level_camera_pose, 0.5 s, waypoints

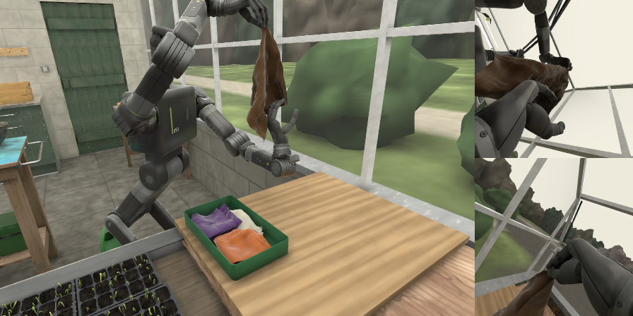R 93 -76 1038, 65 75 -16, 70 -66 -27, 0, tips 14 40 125, 22 50 126, 3 51 125, -12 47 122, -27 49 109. L 178 204 1024, 54 -72 44, 80 60 -1, 46, tips 15 -16 124, 21 -77 126, 4 -77 125, -13 -79 122, -27 -80 109. Base. Camera 1379, -1 36 93, 100 4 0
R523481510565575484570434473000t500500500i500500500m500500500r500500500l500500500 L544551506554428544580560499046t500500500i500500500m500500500r500500500l500500500 B500500500

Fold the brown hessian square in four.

Rt502515495i499492497m500497498 L544549506554428544580560499029t500493500i500511500m500510500r500512500l500509500
